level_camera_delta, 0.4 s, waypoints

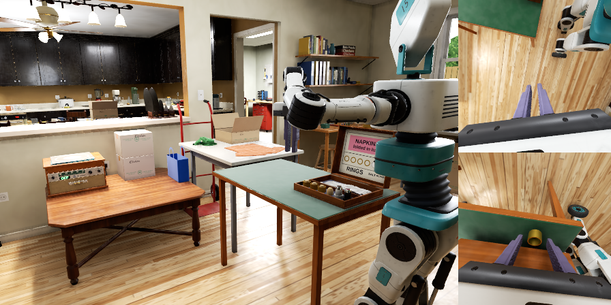R 806 530 1658, -42 87 -26, 53 0 -85, 64. L 221 230 1101, -1 100 0, 79 1 -62, 16. Base. Camera 578, 0 21 98, 100 2 0

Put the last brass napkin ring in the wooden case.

R488525493500500500500 L500500500
